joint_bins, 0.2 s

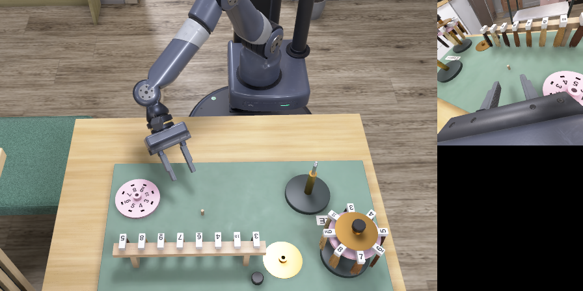R joints 42 40 75 64 61 78, 598 -246 89, 73 40 -55, 48 -88 -1, 44. Torso joints 268. Base. Camera 1304 -160 1144, -60 1 -80, 1 100 0

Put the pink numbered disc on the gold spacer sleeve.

140 146 95 117 146 137 103 128 128 128 128
